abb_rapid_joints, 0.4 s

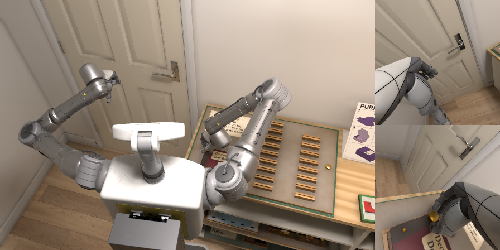R joints 94 43 -121 117 -158 41 -76, 519 -105 96, 1 0 -100, 85 52 0, 29, tips 15 28 134, 26 73 136, 7 74 135, -11 44 71. L joints 40 69 -18 131 60 -94 55, 585 337 397, 0 0 -100, -100 0 0, 104, tips 9 10 133, 25 -112 135, 7 -113 135, -11 -113 131. Torso joints 819. Base. Camera -467 -243 1523, 61 14 -78, 15 -99 -6
T_ROB_R: MoveAbsJ [93.5,43.1,-120.9,117.1,-158.2,40.9,-75.7], vmax, fine, tool0;
T_ROB_R: g_MoveTo 29.5;
T_ROB_R: Set_thumb [14.8,27.9,134.3];
T_ROB_R: Set_index [25.9,73.4,135.6];
T_ROB_R: Set_middle [7.0,73.9,135.4];
T_ROB_R: Set_ring [-10.6,43.7,71.1];
T_ROB_L: MoveAbsJ [39.7,68.6,-18.4,130.6,60.5,-94.2,54.8], vmax, fine, tool0;
T_ROB_L: g_MoveTo 103.7;
T_ROB_L: Set_thumb [8.8,9.9,133.1];
T_ROB_L: Set_index [24.9,-112.5,134.8];
T_ROB_L: Set_middle [6.5,-112.6,135.3];
T_ROB_L: Set_ring [-11.4,-113.2,131.3];
Set_torso [819.2];
Set_base [0.0,0.0,0.0];

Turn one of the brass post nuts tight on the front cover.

T_ROB_R: MoveAbsJ [90.9,44.1,-118.6,116.2,-157.3,41.2,-78.8], vmax, fine, tool0;
T_ROB_R: g_MoveTo 17.4;
T_ROB_R: Set_thumb [16.1,34.4,134.4];
T_ROB_R: Set_index [25.9,67.4,135.6];
T_ROB_R: Set_middle [7.0,67.2,135.4];
T_ROB_L: MoveAbsJ [39.4,68.5,-18.6,130.6,60.0,-94.0,54.8], vmax, fine, tool0;
Set_torso [822.4];
Set_base [0.0,0.1,0.0];
